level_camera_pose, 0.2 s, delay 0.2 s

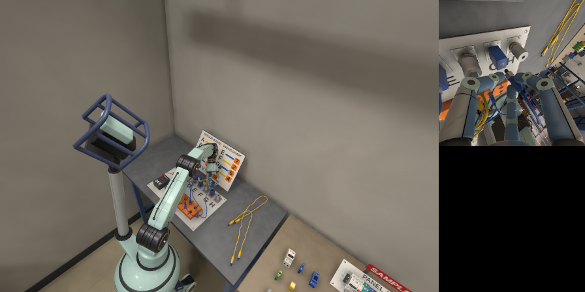R 32 1089 894, 9 74 -67, 27 -66 -70, 18, tips 0 -23 147, 14 6 147, -11 6 146. Base. Camera 1191, 5 64 77, 100 -7 0
R508772473509574433527434430018t500500500i500500500m500500500 B500500500

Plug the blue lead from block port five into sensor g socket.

R508774474512575434524434429003i491500497m508499497
